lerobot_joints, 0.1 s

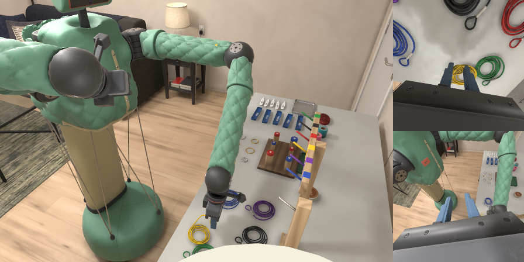R joints -19 126 28 108 -4 85 -102, 587 -305 1379, -39 70 -60, 83 55 10, 30. L joints 97 7 -122 84 101 -56 90, 789 -145 837, 1 -6 -100, 30 -95 6, 24. Torso joints 700. Camera 1105 -703 1713, -47 66 -59, 82 58 0
{"right_j1.pos": -19.4, "right_j2.pos": 125.7, "right_j3.pos": 27.6, "right_j4.pos": 108.2, "right_j5.pos": -4.1, "right_j6.pos": 84.7, "right_j7.pos": -101.9, "right_grip.pos": 27, "left_j1.pos": 97.0, "left_j2.pos": 6.9, "left_j3.pos": -122.1, "left_j4.pos": 84.4, "left_j5.pos": 101.3, "left_j6.pos": -55.9, "left_j7.pos": 89.9, "left_grip.pos": 22, "t1.pos": 700.0}

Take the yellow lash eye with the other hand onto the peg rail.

{"right_j1.pos": -20.7, "right_j2.pos": 124.9, "right_j3.pos": 26.5, "right_j4.pos": 108.2, "right_j5.pos": 0.8, "right_j6.pos": 82.4, "right_j7.pos": -98.1, "right_grip.pos": 27, "left_j1.pos": 98.9, "left_j2.pos": 11.3, "left_j3.pos": -118.5, "left_j4.pos": 89.2, "left_j5.pos": 102.2, "left_j6.pos": -52.1, "left_j7.pos": 84.7, "left_grip.pos": 0, "t1.pos": 698.5}
